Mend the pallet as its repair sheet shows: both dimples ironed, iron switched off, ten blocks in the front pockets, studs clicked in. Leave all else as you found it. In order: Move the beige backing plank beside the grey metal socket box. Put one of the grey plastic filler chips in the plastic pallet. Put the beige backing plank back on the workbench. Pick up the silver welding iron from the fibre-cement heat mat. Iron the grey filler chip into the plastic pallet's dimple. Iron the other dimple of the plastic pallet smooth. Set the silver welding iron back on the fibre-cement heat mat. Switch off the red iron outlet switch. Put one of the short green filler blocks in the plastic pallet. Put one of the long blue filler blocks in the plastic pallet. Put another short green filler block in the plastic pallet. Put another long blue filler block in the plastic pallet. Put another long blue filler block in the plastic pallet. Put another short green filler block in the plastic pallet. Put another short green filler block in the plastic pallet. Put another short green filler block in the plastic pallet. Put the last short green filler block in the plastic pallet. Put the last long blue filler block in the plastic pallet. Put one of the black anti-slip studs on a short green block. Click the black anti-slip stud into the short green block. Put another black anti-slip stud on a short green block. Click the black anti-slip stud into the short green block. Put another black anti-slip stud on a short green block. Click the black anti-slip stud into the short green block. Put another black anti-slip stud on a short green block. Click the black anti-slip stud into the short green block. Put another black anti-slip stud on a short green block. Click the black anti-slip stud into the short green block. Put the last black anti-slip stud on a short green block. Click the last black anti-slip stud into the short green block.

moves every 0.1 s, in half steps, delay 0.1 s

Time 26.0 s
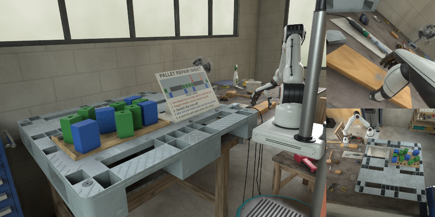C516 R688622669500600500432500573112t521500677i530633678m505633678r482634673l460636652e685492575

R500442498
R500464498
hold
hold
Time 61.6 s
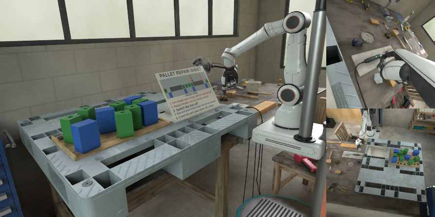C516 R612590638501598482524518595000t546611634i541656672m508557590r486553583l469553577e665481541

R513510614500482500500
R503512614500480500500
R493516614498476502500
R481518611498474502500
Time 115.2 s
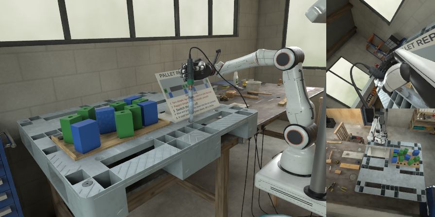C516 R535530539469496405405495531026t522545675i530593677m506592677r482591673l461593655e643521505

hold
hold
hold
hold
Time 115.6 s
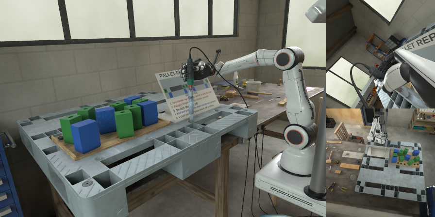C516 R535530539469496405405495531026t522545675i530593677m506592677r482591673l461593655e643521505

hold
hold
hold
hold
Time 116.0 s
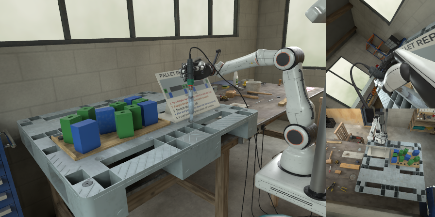C516 R535530539469496405405495531026t522545675i530593677m506592677r482591673l461593655e643521505

hold
Rt503528490i499483495m501493497r501495499
hold
hold
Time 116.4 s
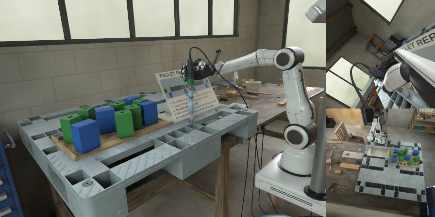C516 R535530539469496405405495531026t522545675i529593677m506592677r483591673l461593655e643521505

hold
hold
hold
hold
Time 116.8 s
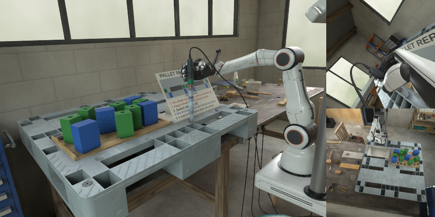C516 R535530539469496405405495531026t522545675i529593677m506592677r483591673l461593655e643521505

hold
hold
hold
hold
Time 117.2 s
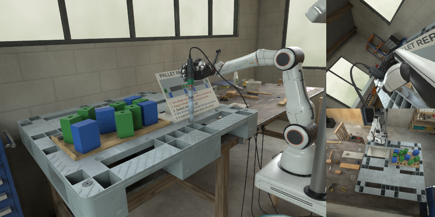C516 R535530539469496405405495531026t522545675i529593677m506592677r483591673l461593655e643521505

hold
hold
hold
hold
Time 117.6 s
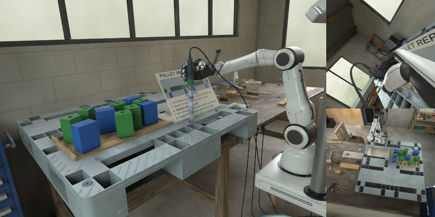C516 R535530539469496405405495531026t522545675i529593677m506592677r483591673l461593655e643521505

hold
hold
hold
hold
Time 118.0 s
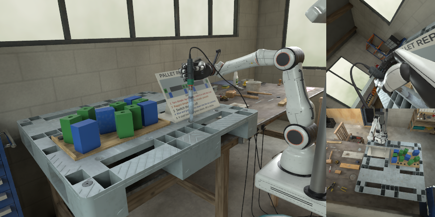C516 R535530539469496405405495531026t522545675i529593677m506592677r483591673l461593655e643521505

hold
hold
R504484498500502500500
R506468500500506500500
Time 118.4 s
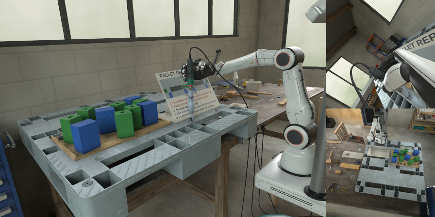C516 R535529539468496405405495532026t522545675i529593677m506592677r483591673l460593655e644521504

R520452507500512500500
R539450521500518500500
R561466540502520498500
R578488558500522498500
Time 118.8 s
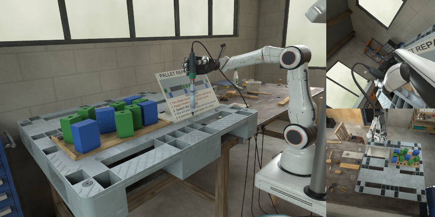C516 R542521544457496410410495543026t521545675i529593677m506592677r483591673l461593655e649519498

R584498567500522500500
R586498567500520500500
R582498564500520500500
R582500564500520502500
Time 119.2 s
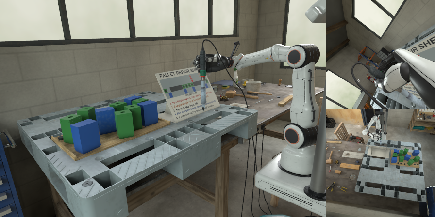C516 R557521557444496417417496556026t522545675i529593677m506592677r483591673l461593655e653518495

R582500564500518502500
R578502562500518500500
R572506556500518500500
R565510548500516500500
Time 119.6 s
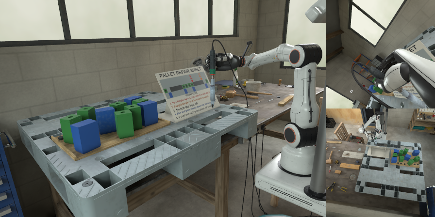C516 R573522572432496427427495568026t522545675i529593677m506592677r483591673l461593655e655518494

R549510537500510500500
R531508525500506500500
R516504514
R508500506500502502500
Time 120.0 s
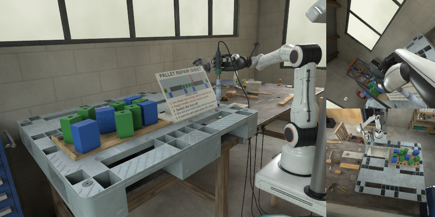C516 R582524580426496433433495574026t521545675i529593677m506592677r483591673l461593655e656518496

hold
R502498498500500500500
hold
hold
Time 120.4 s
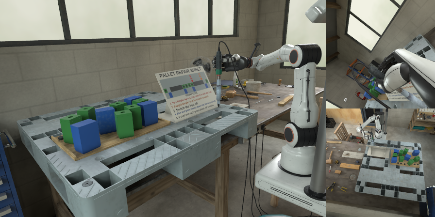C516 R583524580426496433433495574026t522545675i529593677m506592677r483591673l461593655e656518496

hold
hold
hold
R500496498
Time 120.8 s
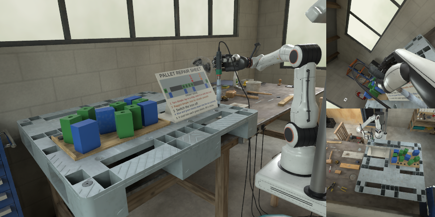C516 R583524580426496433433495574026t522545675i529593677m506592677r483591673l461593655e656519496

hold
R500498498
R500498498
hold
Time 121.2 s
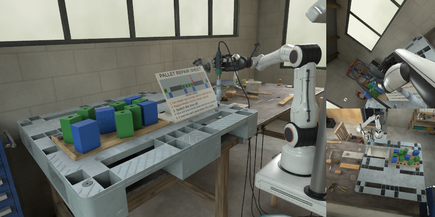C516 R583525580426496433433495574026t522545675i529593677m506592677r483591673l461593655e656519496

R500498498
R496506494
R490514492
R488522490
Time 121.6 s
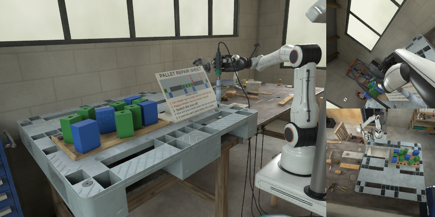C516 R582526580426496433433495574026t522545675i529593677m506592677r483591673l461593655e656518496

R490526492
R492524494
R492518496
R494510496
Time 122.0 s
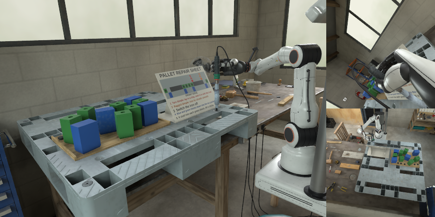C516 R580531578426495433433494574026t522545675i529593677m506592677r483591673l460593655e655518496

hold
R498508500t503528490m500494498r500497499
hold
hold
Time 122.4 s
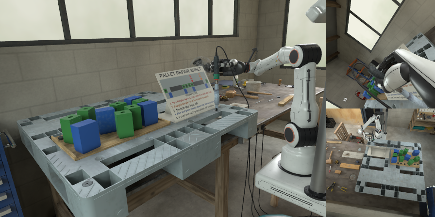C516 R579531578426495433433494574026t523545676i529593677m506592677r483591673l460593655e655518496

hold
hold
R502504500
R504502500
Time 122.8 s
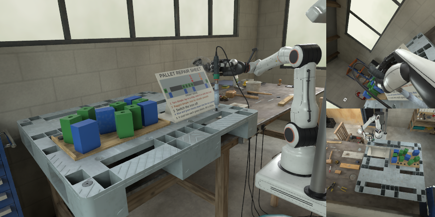C516 R579531578426496433433494574026t523545675i529593677m506592677r483591673l460593655e655518496

R504502500
R502502500
hold
hold
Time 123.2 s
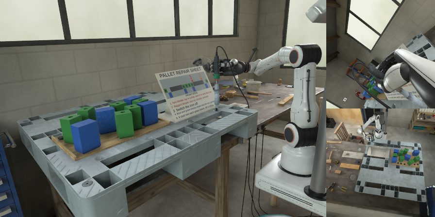C516 R579531578426496433433494574026t523545675i529593677m506592677r483591673l460593655e655518496

hold
R502500500
hold
Rt502528490r500496499
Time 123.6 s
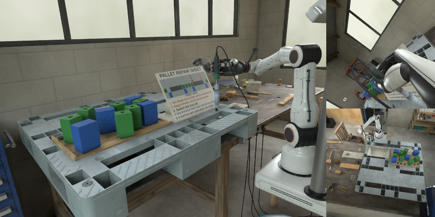C516 R580531578426496433433494574026t523545675i529593677m506592677r483591673l460593655e655518496

hold
hold
hold
hold
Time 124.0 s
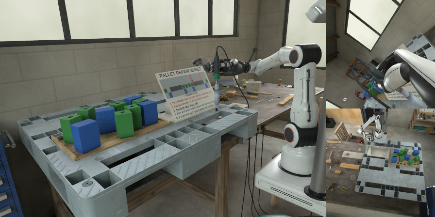C516 R580531578426496433433494574026t523545675i529593677m506592677r482591673l460593655e655518496

R502498500
hold
R502498498
hold
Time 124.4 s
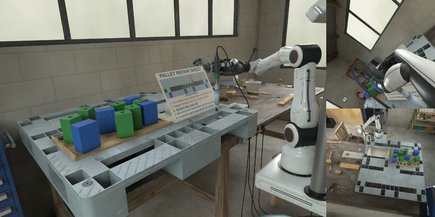C516 R580531578426496433433495574026t522545675i529593677m506592677r482591673l460593655e655518496

hold
hold
hold
hold
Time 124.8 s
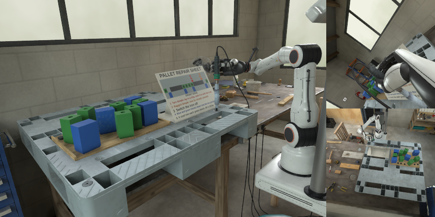C516 R580531578426496433433495574026t522545675i529593677m506592677r482591673l460593655e655518496

hold
hold
hold
hold
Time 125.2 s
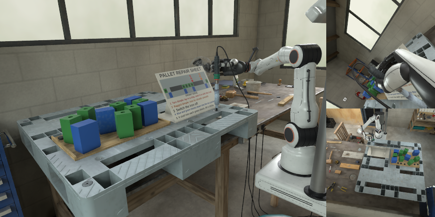C516 R580531578426496433433495574026t522545675i529593677m506592677r482591673l460593655e655518496

hold
hold
hold
hold
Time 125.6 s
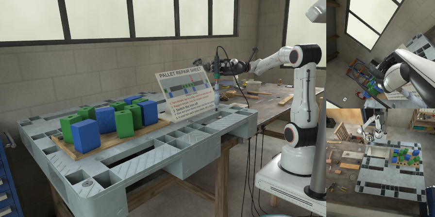C516 R580531578426496433433495574026t522545675i529593677m506592677r482591673l460593655e655518496

R500494498
R498490496
R496490494
R494492492
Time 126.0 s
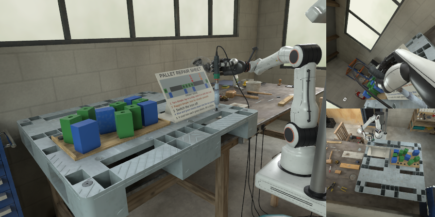C516 R579530578426496433433495574026t522545675i529593677m506592677r482591673l460593655e655518496

R496498492
R498502494t502528490i500483495m500495499
hold
R500502498
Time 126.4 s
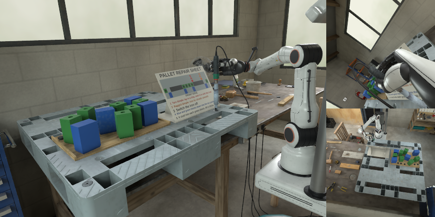C516 R578530577426496433433495574026t522545675i529593677m506593677r482591674l460593655e655518495

R500502498
hold
hold
hold
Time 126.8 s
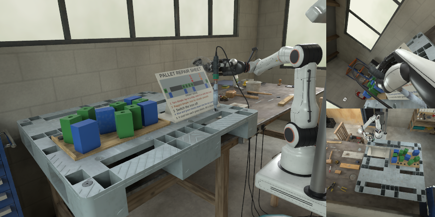C516 R578531577426496433433495574026t521545675i529593677m506593678r482592674l460593655e655518495

hold
hold
hold
hold
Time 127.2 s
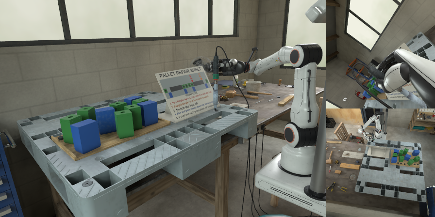C516 R578531577426496433433495574026t521545675i529593677m506593678r482592674l460593655e655518495

hold
hold
hold
hold
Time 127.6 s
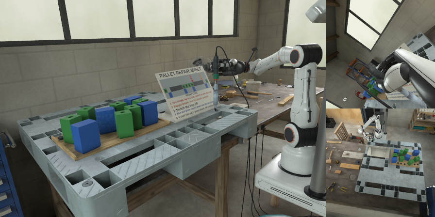C516 R578531577426496433433495574026t521545675i529593677m506593678r482592674l460593655e655518495

hold
R504494498
R508490498
R514490496
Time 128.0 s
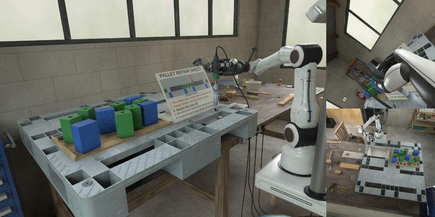C516 R579531577426496433433495574026t521545675i529593677m506593678r482592674l460593655e655518495

R518494493
R516498494
R510500496
R504502498
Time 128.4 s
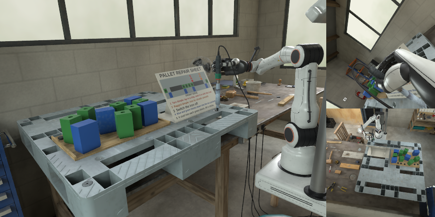C516 R582530576426496433434495575026t521545675i529593677m506593678r482592674l460593655e656518493

R502502498
hold
hold
Rt503527491m500494498r500494498
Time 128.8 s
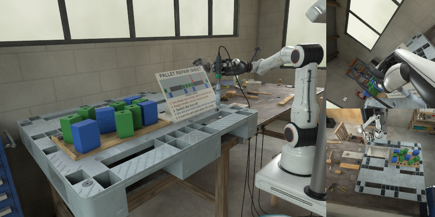C516 R582531576426496433433495574026t521545675i529593677m506593678r482592674l460593655e656518494

hold
hold
hold
hold
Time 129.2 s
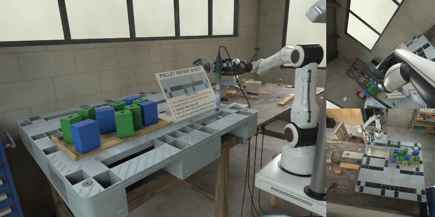C516 R582531576426496433433495574026t521545676i529592677m506592677r482591673l460593655e656518494

hold
hold
hold
hold
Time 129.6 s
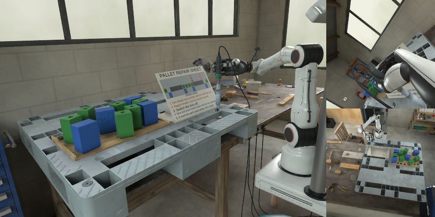C516 R582531576426496433433495574026t521545676i529592677m506592677r482591673l460593655e656518494

hold
hold
R500494502
R500492506
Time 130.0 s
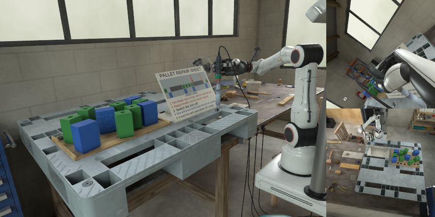C516 R582531576426496433433495574026t521545676i529592677m506592677r482591673l460593655e656518494

R502492508
R502496510
R502498508
R502500506
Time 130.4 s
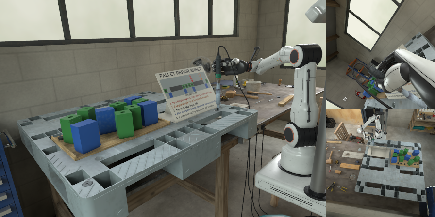C516 R582530579426496433433495574026t521545676i529592677m506592677r482591673l460593655e656518496

R502500502t504528490r501495498
R500502498
hold
R500500498
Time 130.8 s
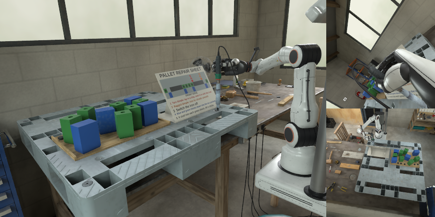C516 R582531579426496433433495574026t522545676i529592677m506592677r482591673l460593655e656518496

hold
hold
hold
hold
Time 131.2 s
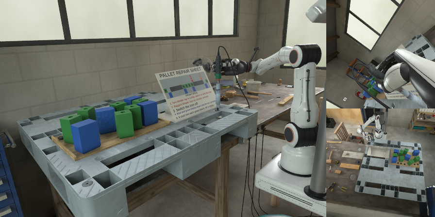C516 R582531579426496433433494574026t522545676i529593677m506592677r482591673l460593655e656519497

hold
hold
hold
hold
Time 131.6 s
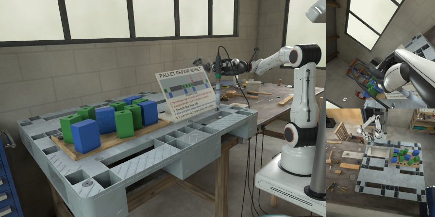C516 R582531579426496433433494574026t522545676i530593677m506592677r482591673l460593655e656519497

hold
hold
hold
R498494498
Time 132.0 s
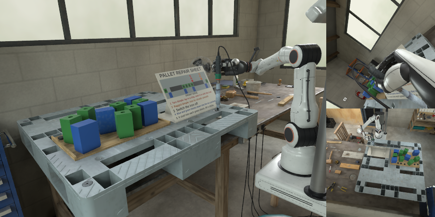C516 R582531579426496433433494574026t522545676i530593677m506592677r482591673l460593655e656519497

R494492498
R488490498
R484492498
R488498498
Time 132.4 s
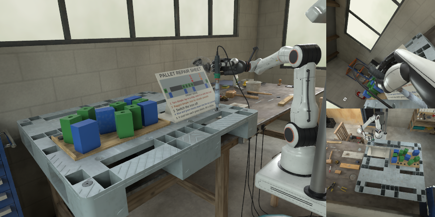C516 R579530579426496433433495574026t522545676i529593677m506592677r482591673l460593655e655519497

R494500498
R498502498
R500502498
hold
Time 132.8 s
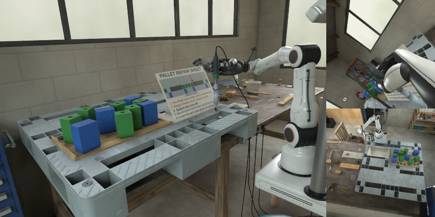C516 R578531579426496433433495574026t522545676i529593677m506592677r482591673l460593655e655519497

hold
R500500500
hold
hold
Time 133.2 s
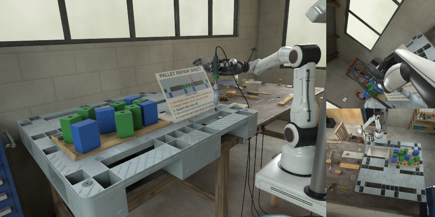C516 R578531579426496433433495574026t522545676i529593677m506592677r482591673l460593655e655519497

hold
hold
hold
hold
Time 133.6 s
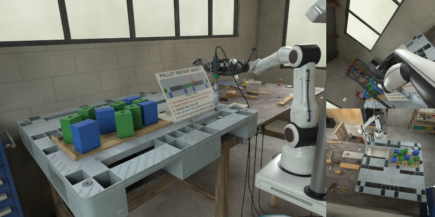C516 R578531579426496433433495574026t522545676i529593677m506592677r482591673l460593655e655519497

hold
hold
hold
hold
